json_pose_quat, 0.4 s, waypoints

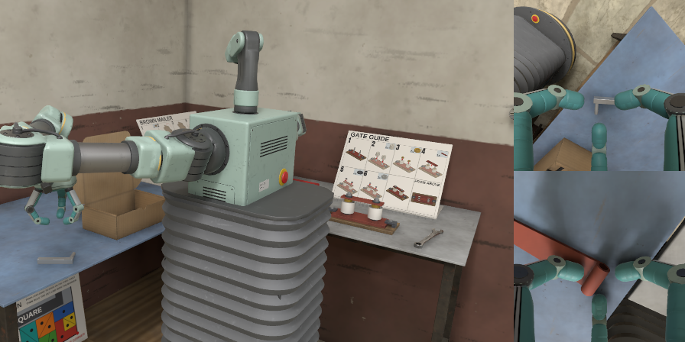R 376 -384 2, 12 -1 -99, -99 7 -12, 38, tips 0 -27 133, 23 14 132, -23 13 132. L 328 351 150, -1 0 -100, 33 94 0, 38, tips 0 27 133, 23 -13 133, -23 -14 133. Base. Camera -613 1065 590, 47 -85 -25, -87 -50 6
{"right": {"position": [0.376, -0.384, 0.002], "rotation": [0.041, -0.679, 0.732, -0.044], "gripper": 0.038, "thumb": [0.000, -0.027, 0.133], "index": [0.023, 0.014, 0.132], "middle": [-0.023, 0.013, 0.132]}, "left": {"position": [0.328, 0.351, 0.150], "rotation": [0.004, -0.169, -0.986, 0.001], "gripper": 0.038, "thumb": [0.000, 0.027, 0.133], "index": [0.023, -0.013, 0.133], "middle": [-0.023, -0.014, 0.133]}, "base": [0.000, 0.000, 0.000]}

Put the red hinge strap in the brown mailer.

{"right": {"position": [0.376, -0.384, 0.001], "rotation": [0.041, -0.679, 0.731, -0.044], "gripper": 0.028, "thumb": [0.000, -0.022, 0.132], "index": [0.020, 0.011, 0.132], "middle": [-0.020, 0.011, 0.132]}, "left": {"thumb": [0.000, 0.026, 0.133], "index": [0.024, -0.013, 0.133], "middle": [-0.023, -0.013, 0.133]}}
